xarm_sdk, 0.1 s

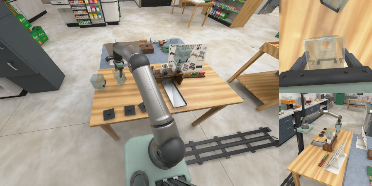R 685 222 173, -7 15 -99, 93 38 -1, 90. Base. Camera 6 138 741, 59 -10 -80, -16 -99 0
arm.set_servo_cartesian([684.8, 221.8, 172.6, -179.7, -9.7, 112.1])
arm.set_gripper_position(694)
base.move(0.0, 0.0, 0.0)

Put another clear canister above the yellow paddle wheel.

arm.set_servo_cartesian([679.0, 206.6, 211.6, -179.2, -8.8, 103.5])
arm.set_gripper_position(615)
base.move(0.0, -0.3, 0.0)
